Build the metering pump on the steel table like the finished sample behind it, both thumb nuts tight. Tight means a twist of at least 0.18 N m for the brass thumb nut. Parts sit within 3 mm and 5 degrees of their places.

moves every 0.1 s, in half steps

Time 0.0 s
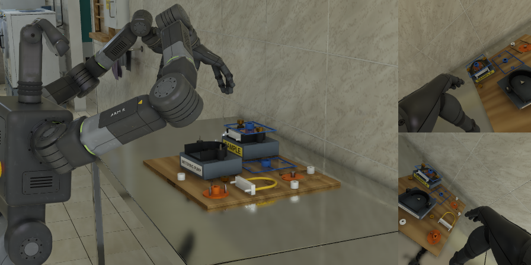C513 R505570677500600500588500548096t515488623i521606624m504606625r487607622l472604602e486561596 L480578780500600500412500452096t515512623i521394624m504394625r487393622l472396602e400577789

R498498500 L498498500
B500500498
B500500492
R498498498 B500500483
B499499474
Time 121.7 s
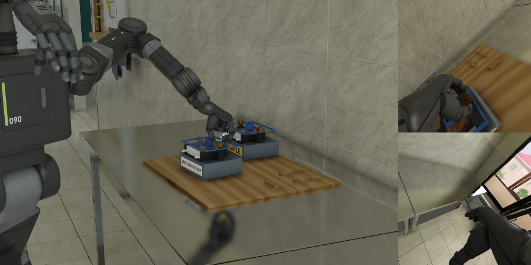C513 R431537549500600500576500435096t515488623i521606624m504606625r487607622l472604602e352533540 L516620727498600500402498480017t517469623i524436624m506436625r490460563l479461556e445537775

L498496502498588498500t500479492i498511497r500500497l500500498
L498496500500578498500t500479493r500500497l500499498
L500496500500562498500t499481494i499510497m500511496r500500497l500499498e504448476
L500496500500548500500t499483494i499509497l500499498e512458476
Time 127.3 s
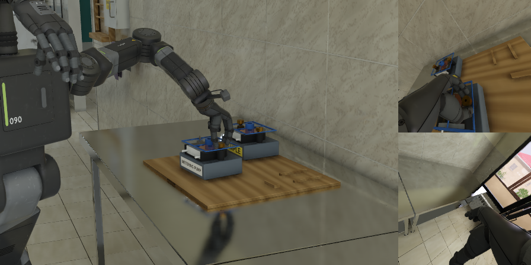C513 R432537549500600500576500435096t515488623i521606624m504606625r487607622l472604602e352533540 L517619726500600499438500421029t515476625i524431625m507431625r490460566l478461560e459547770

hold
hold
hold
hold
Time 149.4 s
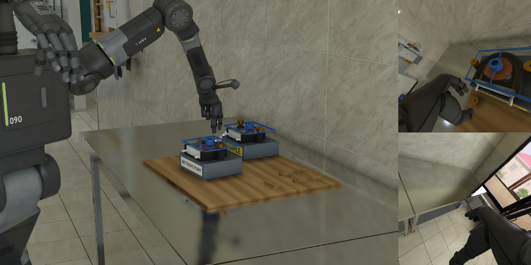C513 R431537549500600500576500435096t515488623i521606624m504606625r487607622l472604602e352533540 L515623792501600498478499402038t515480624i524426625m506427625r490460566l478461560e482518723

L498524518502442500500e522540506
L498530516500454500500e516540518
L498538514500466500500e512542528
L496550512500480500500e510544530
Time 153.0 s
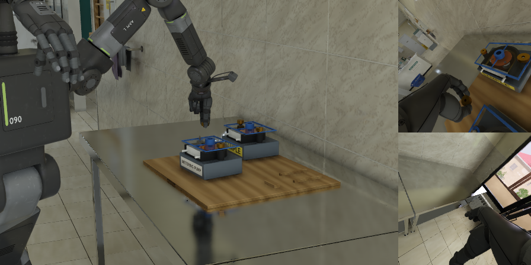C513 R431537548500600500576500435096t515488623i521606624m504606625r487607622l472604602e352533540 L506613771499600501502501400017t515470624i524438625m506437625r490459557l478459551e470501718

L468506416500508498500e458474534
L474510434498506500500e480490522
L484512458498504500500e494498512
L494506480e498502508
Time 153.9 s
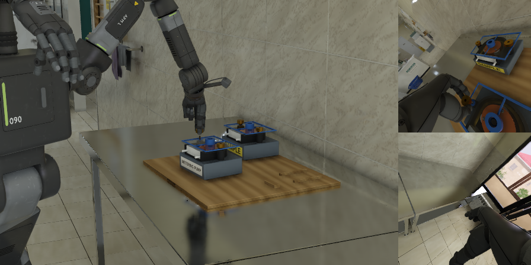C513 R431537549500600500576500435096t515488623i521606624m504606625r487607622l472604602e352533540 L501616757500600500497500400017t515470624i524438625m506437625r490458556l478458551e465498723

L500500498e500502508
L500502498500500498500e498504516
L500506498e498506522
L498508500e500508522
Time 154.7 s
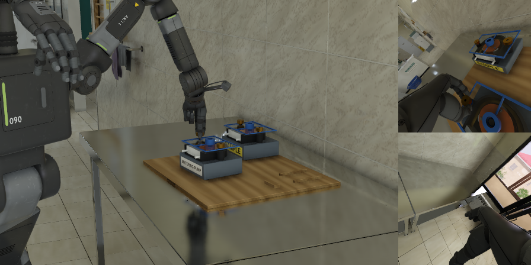C513 R431537549500600500576500435096t515488623i521606624m504606625r487607622l472604602e352533540 L501619757500600500497500400017t515470624i524438625m506437625r490458556l478458551e464501730

L498506498
hold
hold
hold
L500498498
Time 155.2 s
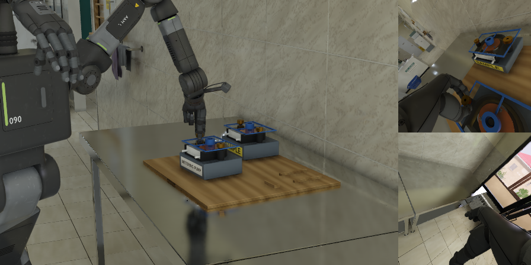C513 R431537549500600500576500435096t515488623i521606624m504606625r487607622l472604602e352533540 L501620757500600500498500400017t515469624i524438625m506436625r490458556l478458551e465502732

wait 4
Lt501490497r500499500
L500496498500504500500t501491498i499505499m500505499e492500512
L500494498500510500500t501492498m500504499e486500522
L498494498500520500500e478500532
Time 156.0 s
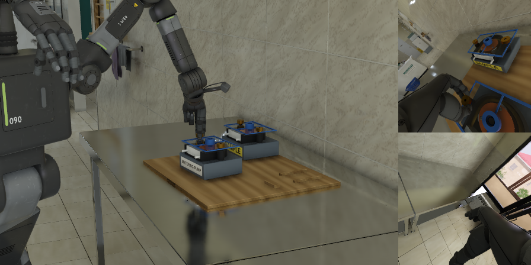C513 R431537549500600500576500435096t515488623i521606624m504606625r487607622l472604602e352533540 L501619757500600500493500400018t515470624i524438625m506436625r490457556l478458551e463502734

L498494500500538500500t501493498e464500550
L498494500500570500500e434506586
L500494500500598498500e416508592
L498496498500612498500i500503499
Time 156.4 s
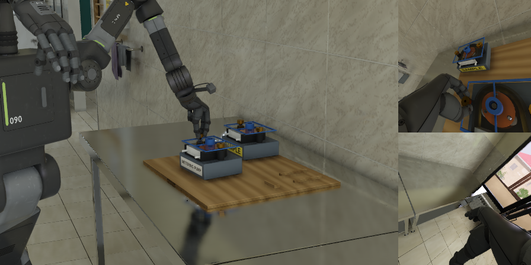C513 R431537549500600500576500435096t515488623i521606624m504606625r487607622l472604602e352533540 L501619757500600499444500417017t517471624i523439625m506437625r490457556l478458551e452503748

L496496498500616498500
L498496498500618500500
L498496500502620500500
L498496500502620500500t498492498i499502499m500502499
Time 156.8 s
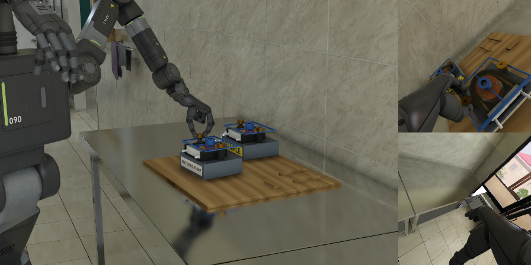C513 R431537549500600500576500435096t515488623i521606624m504606625r487607622l472604602e352533540 L501619757500600499401500484017t517470624i524439625m506437625r490457556l478458551e435506760

L498496502502618498500
L498496502500618500500
L500496502500618500500
L502496502500618500500t497493498m500503499
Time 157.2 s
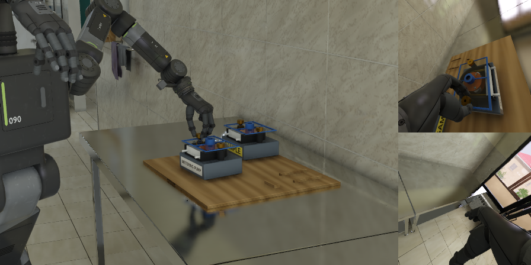C513 R431537549500600500576500435096t515488623i521606624m504606625r487607622l472604602e352533540 L500619757500600499416500554017t517470624i523438625m506436625r490457556l478458551e426518772

L502496502500618500500e532570530
L504496502500618500500
L504496502500604500500
L504496500500564500500
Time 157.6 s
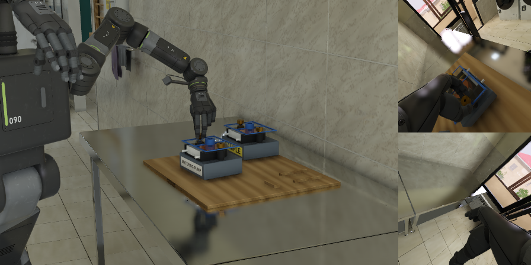C513 R431537549500600500576500435096t515488623i521606624m504606625r487607622l472604602e352533540 L500619757500600499485501599017t517469624i523438625m506436625r490457556l478458551e434531776

Lt496494498
hold
hold
L506496500502484500500t497495499
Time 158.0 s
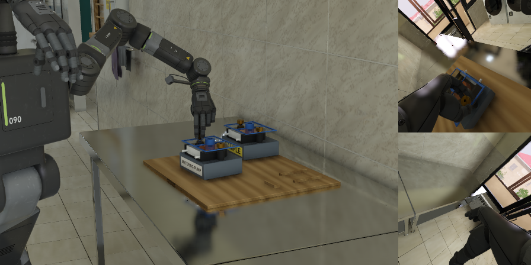C513 R431537549500600500576500435096t515488623i521606624m504606625r487607622l472604602e352533540 L500619757500600499489501599017t515469624i523438625m506435625r490457556l478458551e436532776

L506496500502464500500t499498500i500501500m500502500
L506496500502432500500t501500500i500499500m500501500e456472500
L504496500500402500500t501501500i500499500m500499500
L502496498500384498500t501502500i500499500m500499500
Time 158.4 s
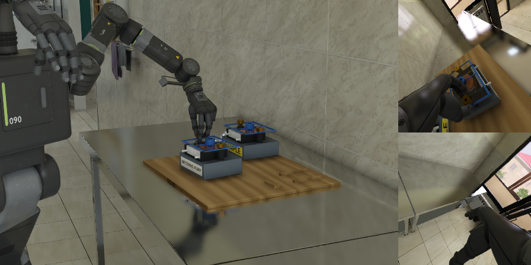C513 R431537549500600500576500435096t515488623i521606624m504606625r487607622l472604602e352533540 L501619757499600500451500587020t515471624i524436625m506435626r490457556l478458551e429527776

L500496498500380498500t500502500i499499500m500497500
L498496496500380500500t500503500i499498500m500497500
L500496496500382500500i500497499
L502496496502382500500i500498499
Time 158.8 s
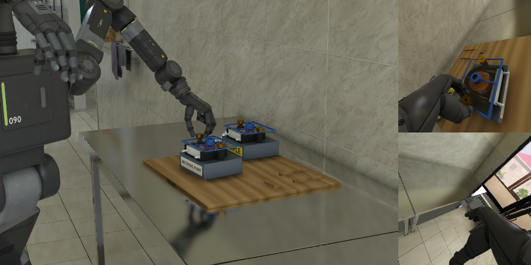C513 R431537549500600500576500435096t515488623i521606624m504606625r487607622l472604602e352533540 L500619757500600499401500513027t515474624i523433625m506431626r490457556l478458551e427513768

L502496496502382500500
L502498498502382500500t500501500i500499501r500502503l500501501e584454428
L502498498502382500500i500499501r500502507l501502505
L502500498502382500500t500501500m500499500r500500505l501503505
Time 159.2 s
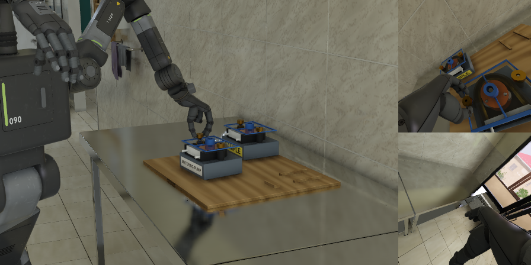C513 R431537549500600500576500435096t515488623i521606624m504606625r487607622l472604602e352534540 L501619757500600499417500444028t515474624i524431625m506431626r490459559l478459552e442503754

L500500498502384498500t500501500r500500503l501502505e576506458
L500500500500384500500r500500502l500501504e560526486
L498498498500384500500r500500502l500500503
L498498498498382502500r500500502
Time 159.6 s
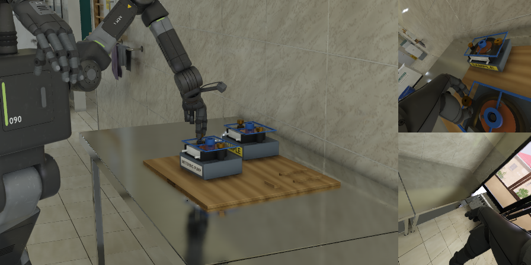C513 R431537549500600500576500435096t515488623i521606624m504606625r487607622l472604602e352533540 L501619757501600500493501400029t515475624i523431626m506430626r490459564l478461559e455506749

L498498498500384502500r500500502e550540496
L500498498498382500500l501500501
L500500498500384500500
L500498498500384500500r500501501
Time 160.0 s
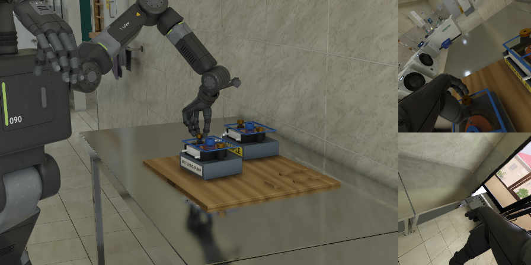C513 R431537549500600500576500435096t515488623i521606624m504606625r487607622l472604602e352533540 L501619757501600501561500421029t515475624i523431626m506430626r490459565l479461560e464515750

L498498500498392500500e522540510
L498498500498428500500
L498498500
L498496498500496500500
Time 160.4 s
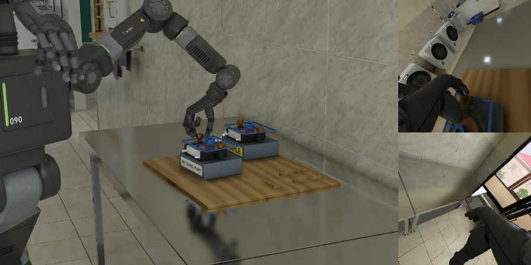C513 R431537549500600500576500435096t515488623i521606624m504606625r487607622l472604602e352534540 L501619757500600500592500462029t515475624i523431626m506430626r490460566l479461560e467520751

hold
hold
hold
hold
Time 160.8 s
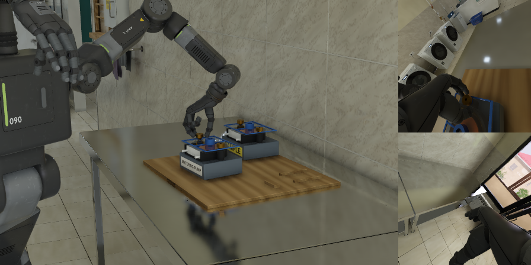C513 R431537549500600500576500435096t515488623i521606624m504606625r487607622l472604602e352534540 L501619757500600500592500461029t515475624i523431626m506430626r490460566l479461560e467520751

hold
L498498500
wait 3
L498498498500502500500t500496500i500506500m500506500
L498498498500504500500
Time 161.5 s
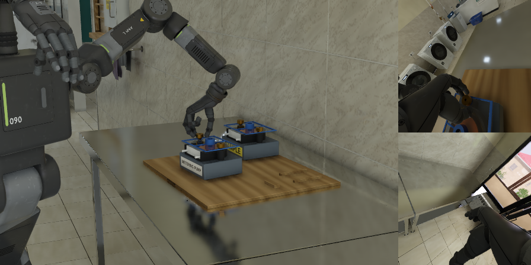C513 R431537549500600500576500435096t515488623i521606624m504606625r487607622l472604602e352534540 L501619757500600500592500461027t515475624i524432626m506432626r490460566l479461560e467520751

L498498498500512500500t500496500i500504500
L498498498500520500500i500502499m500502499
L498498496500542500500t501491497i499505498m500505497r500500498l500500498
L498498498500574500500t501485495i499508497m500508496r500500497
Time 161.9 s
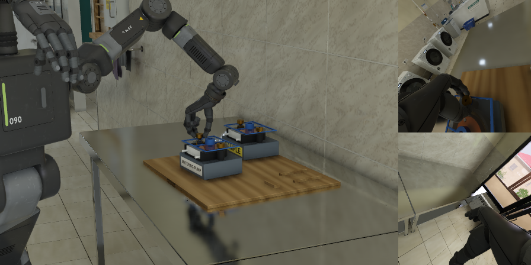C513 R431537549500600500576500435096t515488623i521606624m504606625r487607622l472604602e352534540 L501619757500600500585500447019t516470624i524437625m506435625r490460566l479461559e466519751

L498496498500598500500t501485495i499508498r500500497l501500497
L496496498500608500500t500489497i499506498m500506498r500500497
L496496498500610498500t500485495i499508497m500508497r500500497l501499497
L496496498500610498500t500483494i499509497r500500497
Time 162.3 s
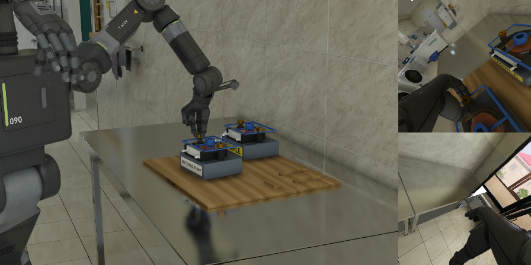C513 R431537549500600500576500435096t515488623i521606624m504606625r487607622l472604602e352534540 L501619757500600500539500408017t516469623i524437625m506436625r490460562l479461556e461511749

L496496498502610500500t500481493m500509496r500500497l500500498e460456490
L496496500502610500500i498510497m500510496r500499497l500500498e450466508
L496496500500608500500t500482494l500500498e434482534
L496496500500608500500t499483495m500509497r500499498l500499498
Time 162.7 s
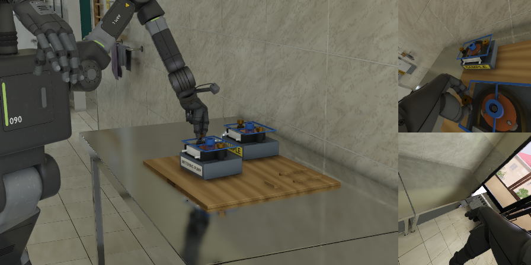C513 R431537549500600500576500435096t515488623i521606624m504606625r487607622l472604602e352533540 L501619757500600500455500411017t517469623i524437625m506436625r490459558l479460553e451504751

L498496500500608498500t499485495i499509497
L498496502500608498500t499486496i499508498m500508497r500499498l500499499
L498496502500608500500t499488496i499507498m500507497l500499499
L498496502500608500500t499489497m499507498r499499499
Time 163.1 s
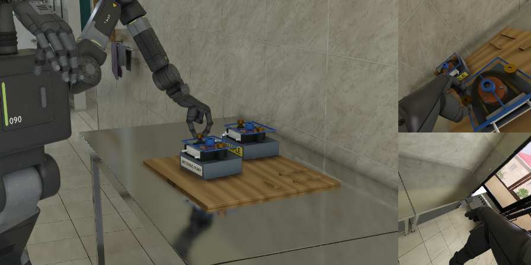C513 R431537549500600500576500435096t515488623i521606624m504606625r487607622l472604602e352533540 L500619757500600499406500467017t516469624i524437625m507436625r490458556l478459551e436506760

L498496502500608498500t499490497i499506498m499506498r499498499l500499499
L498496502500608498500t499491498
L500496502500608500500t499492498i499505499
L500498502500608500500m500505498
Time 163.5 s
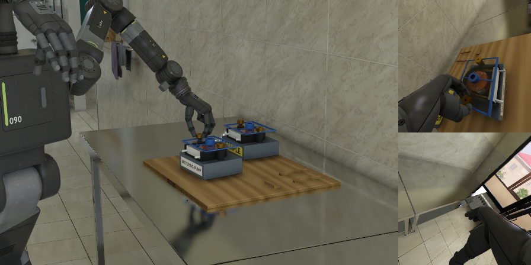C513 R431537549500600500576500435096t515488623i521606624m504606625r487607622l472604602e352533540 L500619757500600499405500532017t516469624i524437625m506436625r490457555l478458551e426515770

L502498502500608500500t499493498e514566536
L502498500500610500500
L502498500500608500500t499494498
L502498500500610500500i499504499
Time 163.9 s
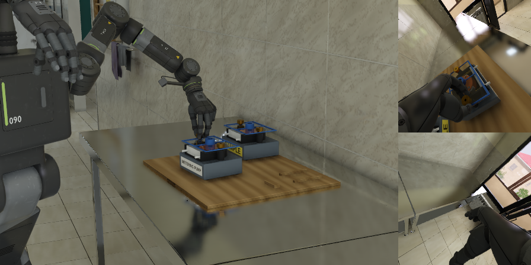C513 R431537549500600500576500435096t515488623i521606624m504606625r487607622l472604602e352533540 L500619757500600500462500593018t515469624i524437625m506436625r490457555l478458551e432528776

L502496500500586500500t499495499m501504499
L502496500500546500500t499494498m501505498
Lt499493498i499505498
hold
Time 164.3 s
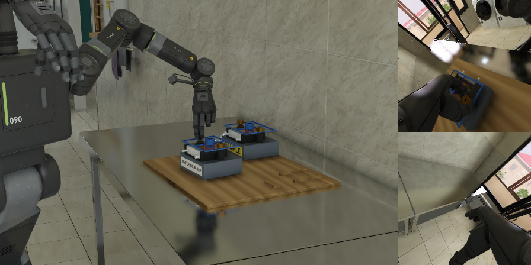C513 R431537549500600500576500435096t515488623i521606624m504606625r487607622l472604602e352533540 L501619758500600499501501600018t516469624i524437625m507435625r490457555l478458551e439533775

hold
L500496498502484500500t499494498i500504499
L500496498502464500500t500498500i500502500m500502500
L500496498500434500500t500501500i500499500m500499500e454476504
